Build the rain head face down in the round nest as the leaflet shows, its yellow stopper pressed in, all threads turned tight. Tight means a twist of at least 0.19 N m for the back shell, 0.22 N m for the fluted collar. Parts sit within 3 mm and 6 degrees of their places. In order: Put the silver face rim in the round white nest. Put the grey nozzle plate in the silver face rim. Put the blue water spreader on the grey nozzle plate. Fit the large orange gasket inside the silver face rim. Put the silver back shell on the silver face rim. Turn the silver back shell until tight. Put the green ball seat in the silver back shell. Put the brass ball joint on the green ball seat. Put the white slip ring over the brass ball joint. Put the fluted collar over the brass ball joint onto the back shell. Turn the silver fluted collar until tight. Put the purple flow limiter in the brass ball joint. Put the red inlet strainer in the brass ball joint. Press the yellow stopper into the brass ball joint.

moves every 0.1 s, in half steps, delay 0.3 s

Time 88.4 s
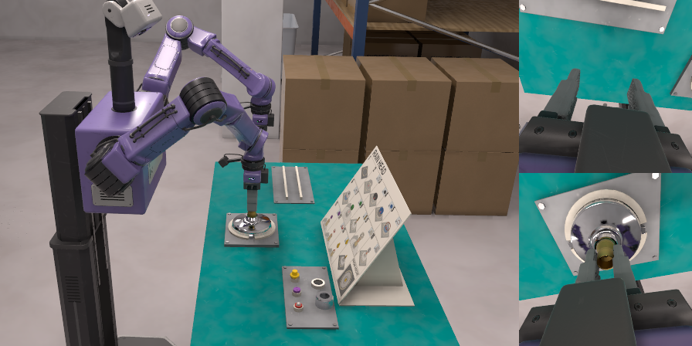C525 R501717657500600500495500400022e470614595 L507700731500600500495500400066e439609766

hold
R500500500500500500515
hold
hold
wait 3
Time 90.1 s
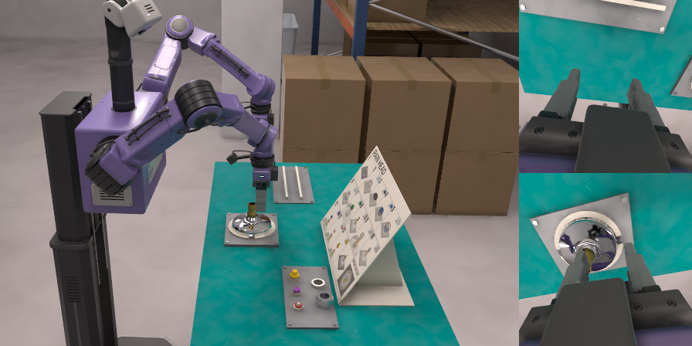C525 R509710643500600500495500400050e469612585 L507700731500600500495500400066e439609766

R577520376e504540432
R577520373
R578520374
R577522373
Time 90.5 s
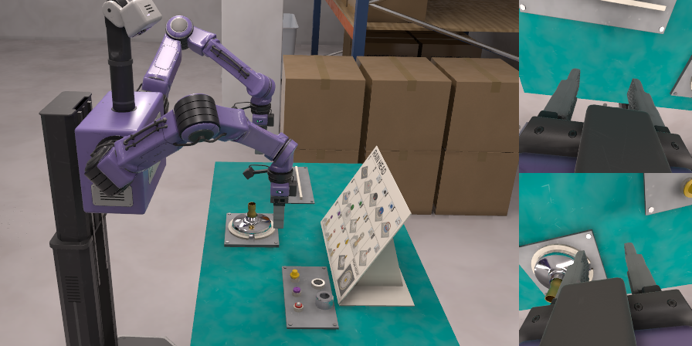C525 R521712623500600500495500400050e469616572 L507700731500600500495500400066e439609766

R574528376e508552457
R574536379
R565546392
R554554411
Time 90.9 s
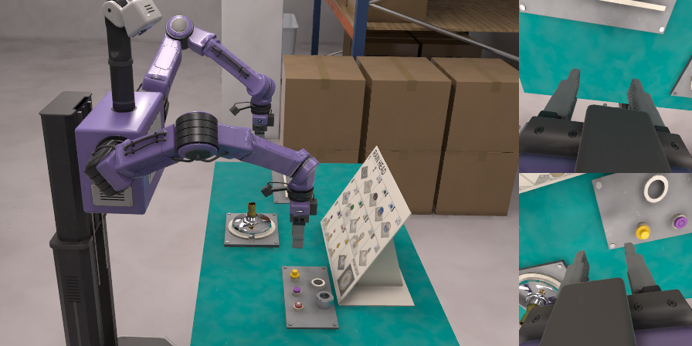C525 R533715603500600500495500400050e469623563 L507700731500600500495500400066e439609766

R536554441
R519546469
R509530487
hold
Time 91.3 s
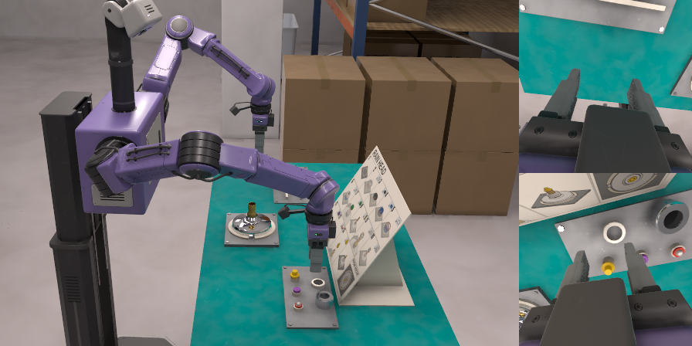C525 R542723586499600500495500400050e471632558 L507700731500600500495500400066e439609766

hold
hold
hold
R499516502
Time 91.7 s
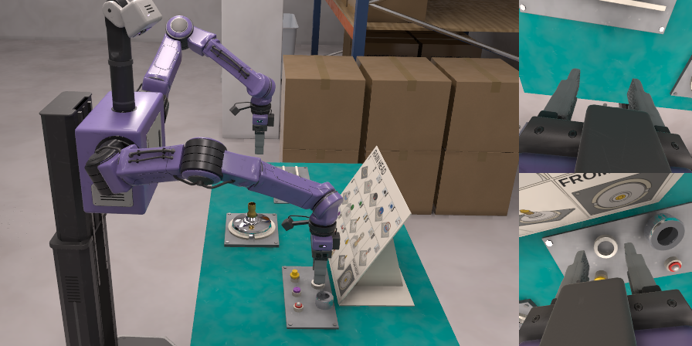C525 R544728584500600500495500400050e473636558 L507700731500600500495500400066e439609766

R500530500
R500538500
R500534500
R500524500
hold
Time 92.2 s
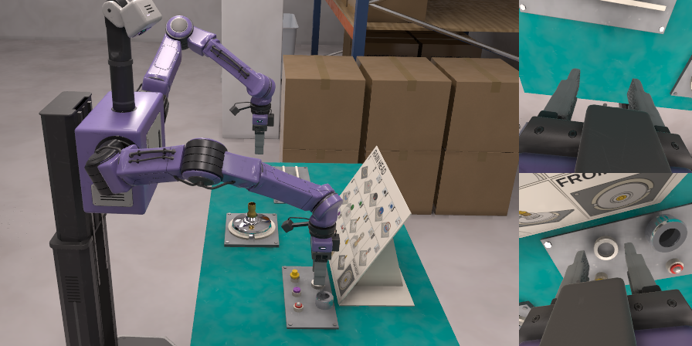C525 R544730584500600500495500400050e473637559 L507700731500600500495500400066e439609766

hold
hold
hold
R500500500500500500478
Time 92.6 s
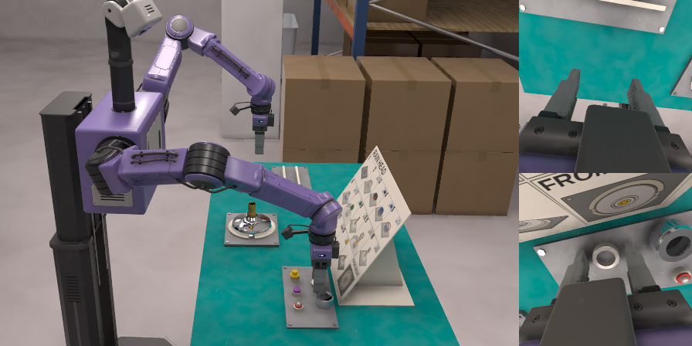C525 R544734584500600500495500400050e474639559 L507700731500600500495500400066e439609766

hold
hold
hold
R500492500
R500480500500500500492
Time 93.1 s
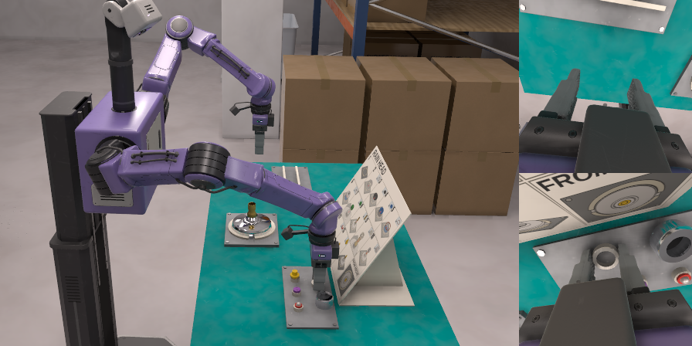C525 R544734584500600500495500400035e475639559 L507700731500600500495500400066e439609766

R495454506e488480489
R488424516
R476406537
R459404565
R444418592
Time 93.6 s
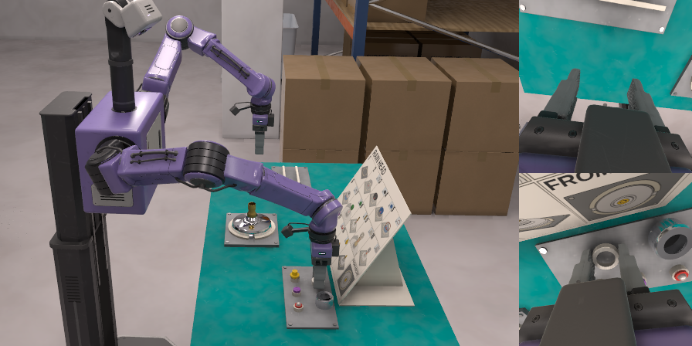C525 R544732584500600500495500400035e474637559 L507700731500600500495500400066e439609766

R431438610e480440525
R424458620e485448532
R420472624e491454540
R419480629502500501500e496458550
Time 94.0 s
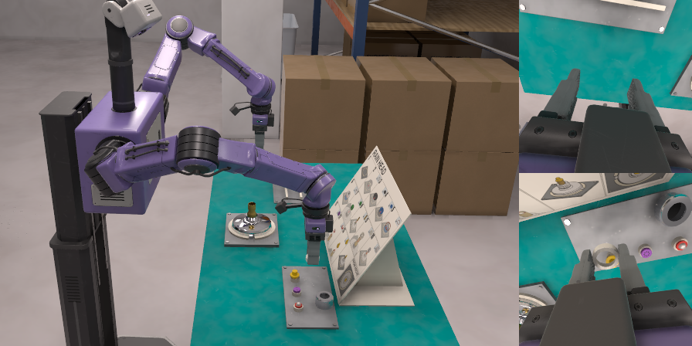C525 R539717592501600500495500400035e470628559 L507700731500600500495500400066e439609766

R418484630e498460557
R418486630e499462562
R417486629e498466570
R419486629e498468575
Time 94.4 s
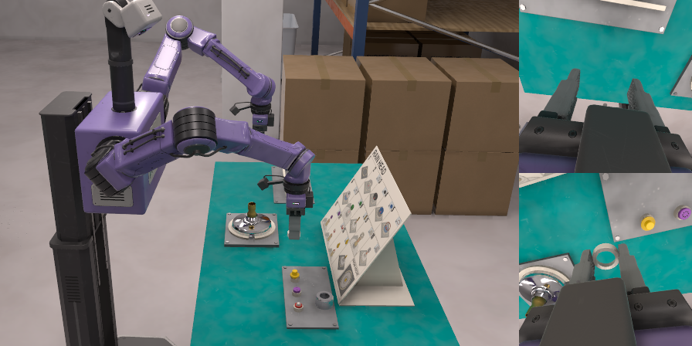C525 R527711612500600499495499400035e468620565 L507700731500600500495500400066e439609766

R419488629e498472581
R422492623e497478582
R427498614e498484578
R441506592e499492565
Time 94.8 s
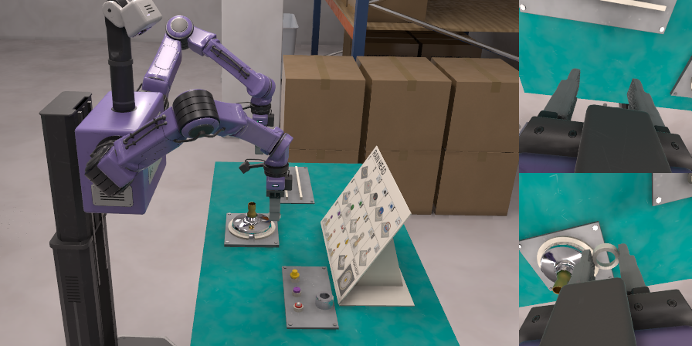C525 R515709633500600500495500400035e468614576 L507700731500600500495500400066e439609766

R459514565
R476516537
hold
R495506506
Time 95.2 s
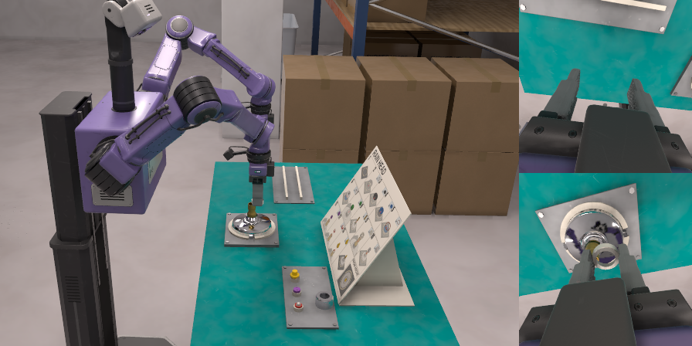C525 R504708652500600500495500400035e468610589 L507700732500600500495500400066e440609766

R499502502
hold
hold
R500504500
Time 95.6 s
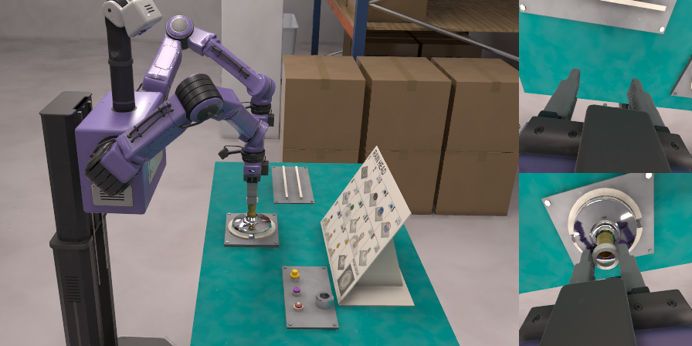C525 R501710656500600500495500400035e468611593 L507700731500600500495500400066e440609766

R500510500
R500512500
R500512500
R501512498
R501514498
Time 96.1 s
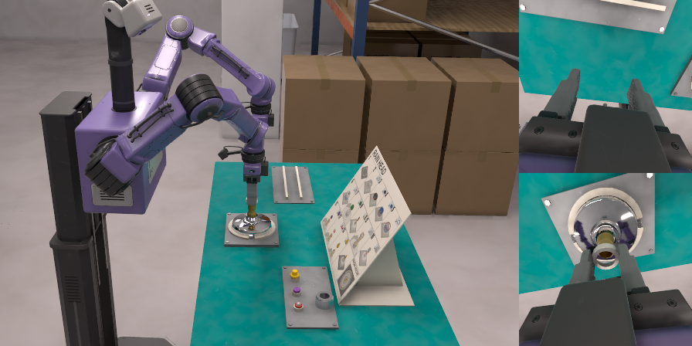C525 R501711656500600500495500400035e468611593 L507700731500600500495500400066e439609766

R500514500
R500514500
R500512500
R500510500
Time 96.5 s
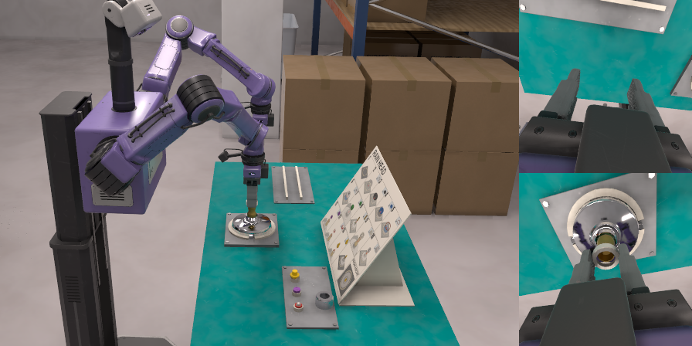C525 R501713656500600500495500400035e469612594 L507700731500600500495500400066e439609766

hold
hold
hold
hold
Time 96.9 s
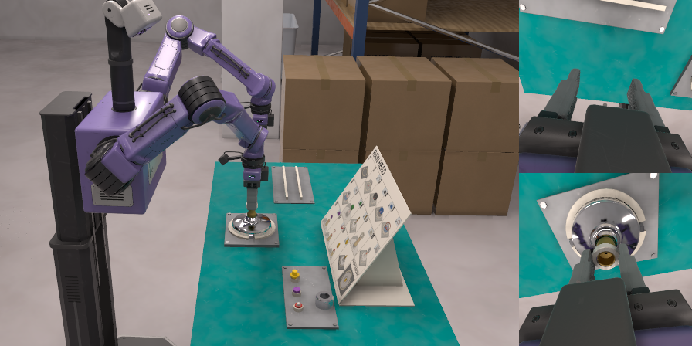C525 R501715657500600500495500400035e470613595 L507700731500600500495500400066e439609766

R498500499
R498502499
R498514499
R500526500
R500532500
R500530500e512516505
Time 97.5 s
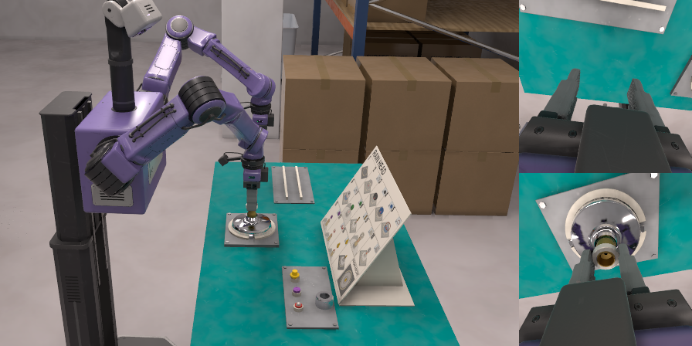C525 R501716656500600500495500400035e470613595 L507700731500600500495500400066e439609766

R500524500
R500516500
R500510500
hold
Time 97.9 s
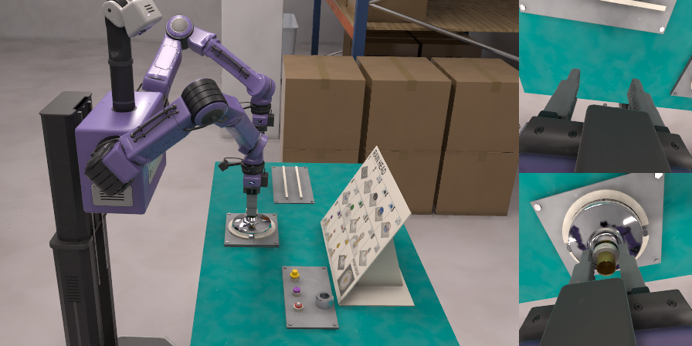C525 R501720656500600500495500400035e471614596 L507700731500600500495500400066e439609766

hold
hold
R500500500500500500513
hold
